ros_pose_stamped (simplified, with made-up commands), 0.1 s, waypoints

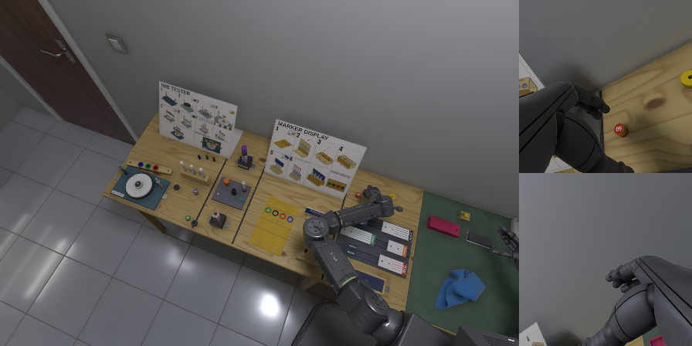R 566 -70 339, 2 99 -12, 100 -2 -2, 81, tips 13 -10 103, 18 89 104, 3 90 105, -11 90 102, -24 88 86. L 555 345 121, 3 -4 -100, -82 -57 0, 67, tips 13 0 105, 20 -78 106, 5 -79 105, -8 -34 55, -18 -33 50. Base. Camera -137 459 1382, 36 26 -90, 60 -80 0
right_pose: {position: {x: 0.5656, y: -0.0702, z: 0.3387}, orientation: {x: -0.540, y: -0.519, z: -0.468, w: 0.470}}
right_gripper: {position: 0.0806}
right_thumb: {thumb_x: 0.0125, thumb_y: -0.0104, thumb_z: 0.1033}
right_index: {index_x: 0.0178, index_y: 0.0890, index_z: 0.1043}
right_middle: {middle_x: 0.0033, middle_y: 0.0896, middle_z: 0.1053}
right_ring: {ring_x: -0.0106, ring_y: 0.0899, ring_z: 0.1022}
right_little: {little_x: -0.0236, little_y: 0.0879, little_z: 0.0857}
left_pose: {position: {x: 0.5555, y: 0.3449, z: 0.1212}, orientation: {x: 0.885, y: -0.466, z: 0.022, w: 0.010}}
left_gripper: {position: 0.0666}
left_thumb: {thumb_x: 0.0126, thumb_y: 0.0004, thumb_z: 0.1046}
left_index: {index_x: 0.0202, index_y: -0.0785, index_z: 0.1057}
left_middle: {middle_x: 0.0053, middle_y: -0.0791, middle_z: 0.1052}
left_ring: {ring_x: -0.0082, ring_y: -0.0339, ring_z: 0.0555}
left_little: {little_x: -0.0177, little_y: -0.0326, little_z: 0.0497}
base: {forward: 0.0000, left: 0.0000, turn_left: 0.000}

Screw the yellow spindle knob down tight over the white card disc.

right_pose: {position: {x: 0.5654, y: -0.0698, z: 0.3388}, orientation: {x: -0.539, y: -0.519, z: -0.468, w: 0.470}}
left_pose: {position: {x: 0.6085, y: 0.3132, z: 0.0962}, orientation: {x: 0.882, y: -0.472, z: 0.021, w: 0.005}}
left_gripper: {position: 0.0662}
left_thumb: {thumb_x: 0.0126, thumb_y: 0.0003, thumb_z: 0.1046}
left_index: {index_x: 0.0199, index_y: -0.0781, index_z: 0.1057}
left_middle: {middle_x: 0.0052, middle_y: -0.0793, middle_z: 0.1052}
left_ring: {ring_x: -0.0082, ring_y: -0.0340, ring_z: 0.0556}
left_little: {little_x: -0.0175, little_y: -0.0325, little_z: 0.0497}
base: {forward: -0.0003, left: 0.0001, turn_left: 0.000}
